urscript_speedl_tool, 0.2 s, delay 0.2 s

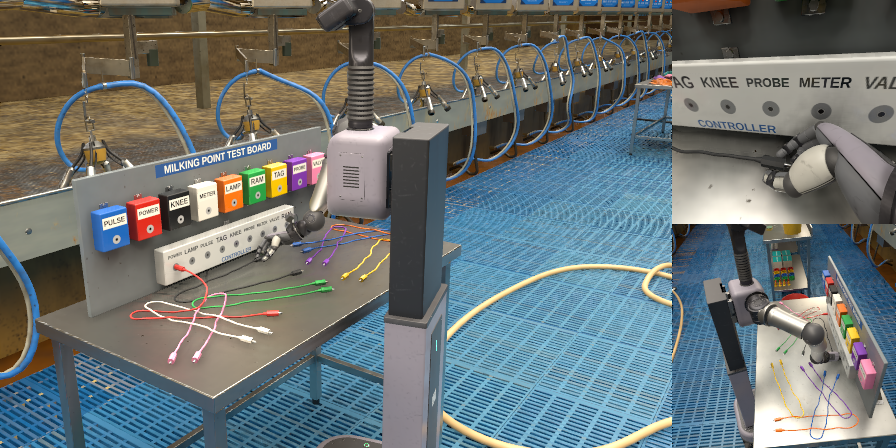R -237 718 1963, -52 64 -56, -69 6 72, 12, tips 13 21 105, 13 55 105, 6 36 62, -8 34 55. Base. Camera 1530, 0 30 95, 100 0 0

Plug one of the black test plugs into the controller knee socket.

speedl(in_tool([0.000, 0.000, 0.000, 0.00, 0.00, 0.00]), a=5)
rq_move(242)
set_thumb([0.000, 0.016, 0.000])
set_index([0.003, -0.037, 0.000])
set_middle([0.000, 0.000, 0.000])
set_ring([0.000, 0.000, 0.000])
set_base([0.000, 0.000, 0.00])
